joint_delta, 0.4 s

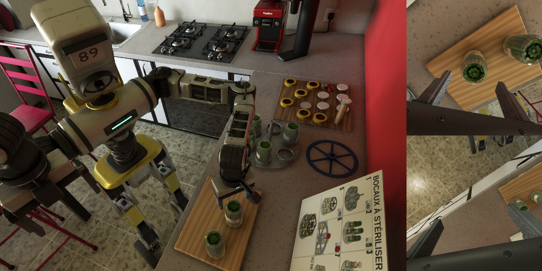R joints 157 49 -119 103 -45 106 -131, 330 -240 1298, 0 0 -100, 0 100 0, 110. L joints 88 26 -82 87 88 -97 36, 481 93 1043, 0 0 -100, -42 -91 0, 76. Torso joints 471. Base. Camera 717 -187 1725, -53 44 -73, 72 69 -10

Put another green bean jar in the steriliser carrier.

R499502499504498497501500 L459503469500466551497500 T502 B500500500
